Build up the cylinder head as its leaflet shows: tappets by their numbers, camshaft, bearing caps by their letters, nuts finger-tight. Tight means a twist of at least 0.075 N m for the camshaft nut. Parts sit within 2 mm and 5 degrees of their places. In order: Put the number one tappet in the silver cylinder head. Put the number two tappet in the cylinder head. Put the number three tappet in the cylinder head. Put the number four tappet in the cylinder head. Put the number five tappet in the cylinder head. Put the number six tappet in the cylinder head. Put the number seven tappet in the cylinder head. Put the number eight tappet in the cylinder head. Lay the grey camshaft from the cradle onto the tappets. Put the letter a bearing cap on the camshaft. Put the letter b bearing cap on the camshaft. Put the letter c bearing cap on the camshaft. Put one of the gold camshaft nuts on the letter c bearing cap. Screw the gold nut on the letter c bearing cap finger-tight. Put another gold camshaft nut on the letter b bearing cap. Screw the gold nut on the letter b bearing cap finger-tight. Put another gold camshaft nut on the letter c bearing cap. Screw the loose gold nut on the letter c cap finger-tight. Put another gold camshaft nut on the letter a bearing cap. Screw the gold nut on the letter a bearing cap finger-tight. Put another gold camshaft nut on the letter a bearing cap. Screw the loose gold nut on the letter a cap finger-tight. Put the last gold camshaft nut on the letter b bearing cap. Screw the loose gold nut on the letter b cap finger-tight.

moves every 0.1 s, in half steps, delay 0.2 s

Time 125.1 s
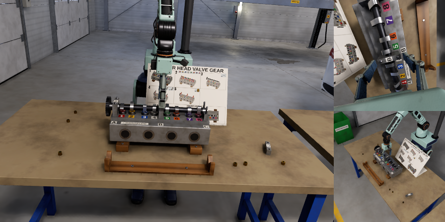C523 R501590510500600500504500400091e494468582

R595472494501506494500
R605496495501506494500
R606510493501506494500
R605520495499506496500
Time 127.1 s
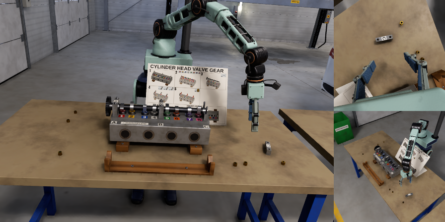C523 R603613504517599497481501402098e544508568

R562562495497506495500
R535548495
R514532496498502497500
R502516496
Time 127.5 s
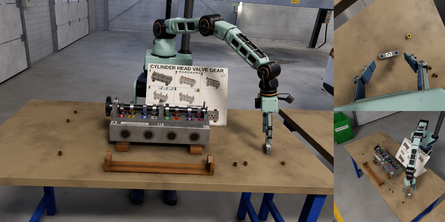C523 R618627503519598496477501403099e552527569

R500506500
hold
hold
hold
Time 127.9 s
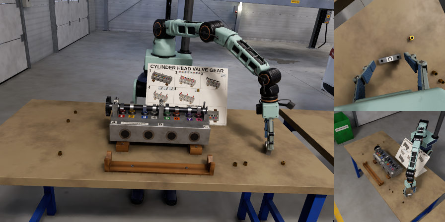C523 R619629503520598495476500403099e552528569

hold
hold
R499514498500502500500
R499526498500502500489
R499528498
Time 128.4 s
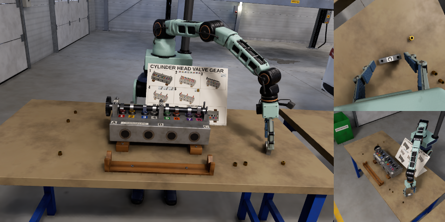C523 R619630503520598495475500403098e552529568

R500520500
R500510500
hold
hold
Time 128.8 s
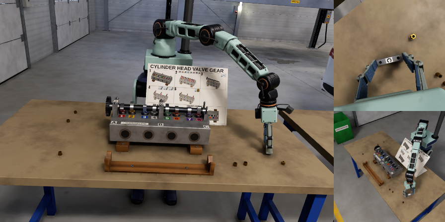C523 R618634502520598495475500403088e552532568

R500500500500500500468
R500500500
hold
hold
hold
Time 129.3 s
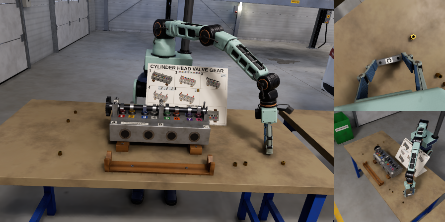C523 R619634502520598495475500403080e552532568

hold
hold
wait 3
R498480501500492500500
R496458501500480500500
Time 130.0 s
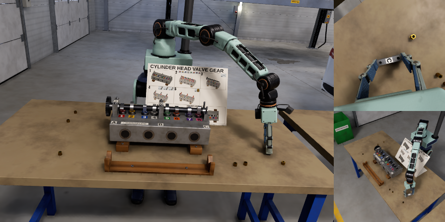C523 R618634502520598495475500403079e552532568

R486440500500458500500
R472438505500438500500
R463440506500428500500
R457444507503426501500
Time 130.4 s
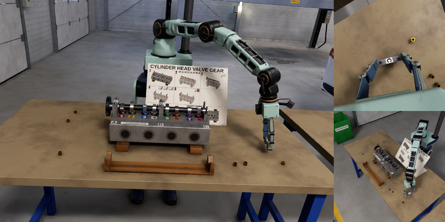C523 R616625503521598499498499400079e548525566

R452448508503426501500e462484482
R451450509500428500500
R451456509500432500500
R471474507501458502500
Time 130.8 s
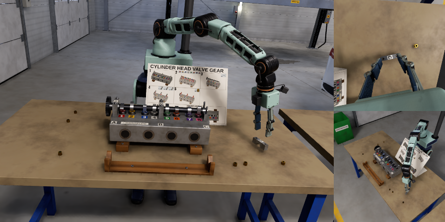C523 R607613504519598510550499414056e541518563

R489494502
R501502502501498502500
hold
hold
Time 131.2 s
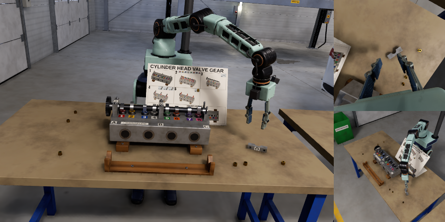C523 R601609505515598514570499429056e539517562

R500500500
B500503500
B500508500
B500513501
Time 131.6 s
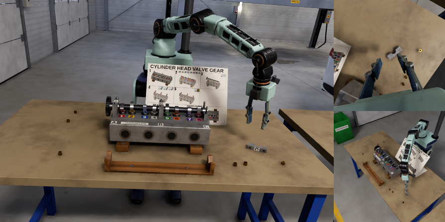C523 R602608505515598514571499429056e540518562

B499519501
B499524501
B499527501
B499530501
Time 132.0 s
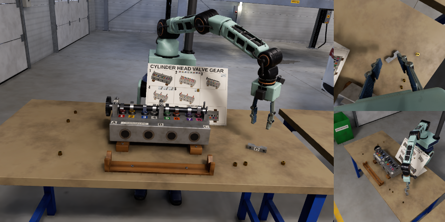C523 R610608506515598514571499429056e547518563

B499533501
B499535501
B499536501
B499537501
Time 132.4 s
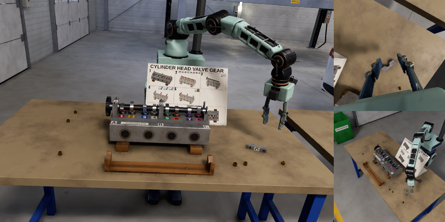C523 R624609507515598514571499429056e562518564

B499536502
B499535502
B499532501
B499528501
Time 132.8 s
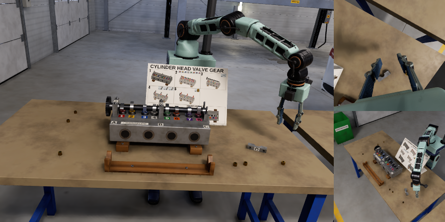C523 R640609509515598514571500430056e578518566

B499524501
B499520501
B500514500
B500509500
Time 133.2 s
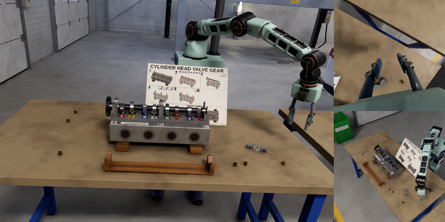C523 R652609510515598514571500430056e589518567

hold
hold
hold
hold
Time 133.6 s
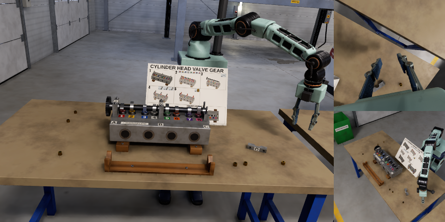C523 R654609510515598514571500430056e591518567

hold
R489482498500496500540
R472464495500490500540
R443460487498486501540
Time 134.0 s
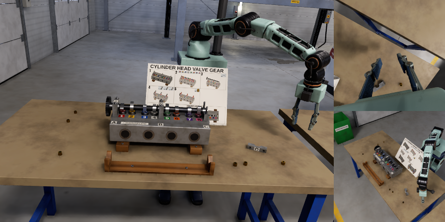C523 R653608510514598515572500431056e590517567

R417474484498482501536
R405496480500480500500
R403518481501480502500
R406538482499480503500
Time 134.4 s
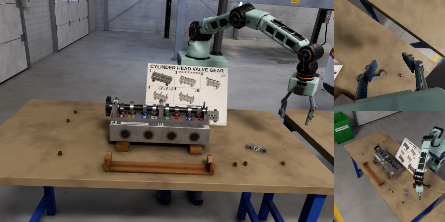C523 R637602507513598515580499441098e581508565

R408548482499480503500
R414556480498480501500
R420566481498480501500
R441570487498482501500
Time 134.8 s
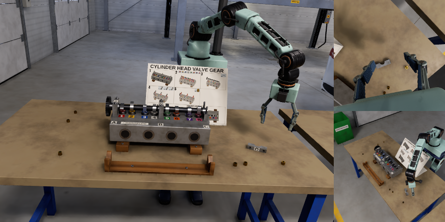C523 R617612502509598516589499454098e571509562

R457570493498484501500
R477554494498490501500
R493534497
R500516500
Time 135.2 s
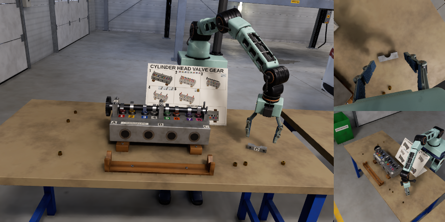C523 R607626500507598516593499464098e567516559

hold
R500500500
hold
hold
hold
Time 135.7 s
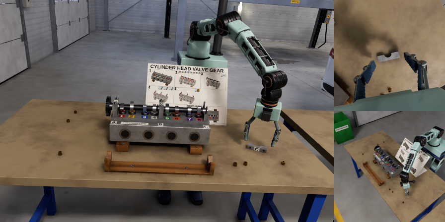C523 R608628500507599516593499464098e568518558

hold
R499514503500502500500
R497528507500504500500
R498534508
R501530504
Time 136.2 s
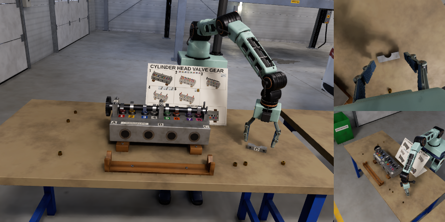C523 R607631501507599516593499463098e568519558

R502522503
R501516502e497514495
hold
hold
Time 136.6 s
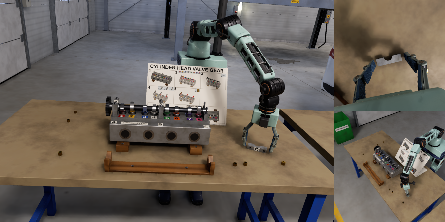C523 R608636502507599516593500462098e568522557

R501498502500500500500
R501500502500500500460
R500500500500500500460
R500500500500500500460
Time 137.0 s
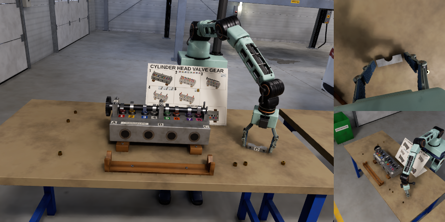C523 R608636502507599516593500462098e567522557

R500500500500500500466
hold
hold
hold
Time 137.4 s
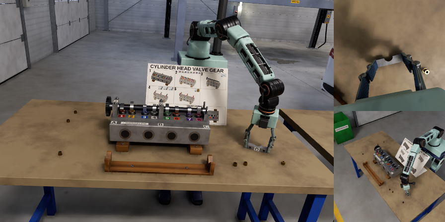C523 R607636502507599516593500462079e567522557

hold
hold
hold
R501500497
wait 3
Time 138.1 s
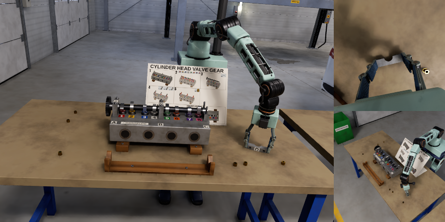C523 R608636502507599516593500462079e568523557

R500498500
R498492501
R500488500497502502500
R501488502487506506500
R502490503481510508500
R501490504478512510500
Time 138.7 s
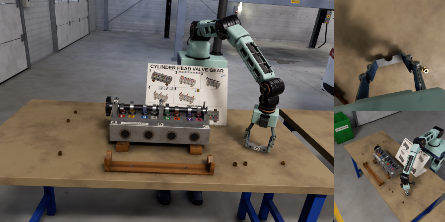C523 R608635501506599513592500461079e568518558

R499492503473514513500
R502496503472514516500
R502498503471514517500
R502498503472516519500
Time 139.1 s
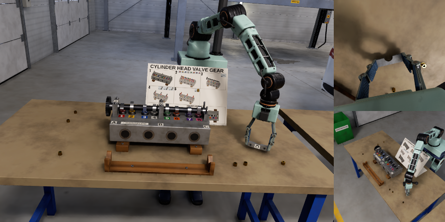C523 R608633503496600493587499452079e576506564

R503498505472516519500
R504498502473516521500
R502500503473516521500
R502500503473516521500
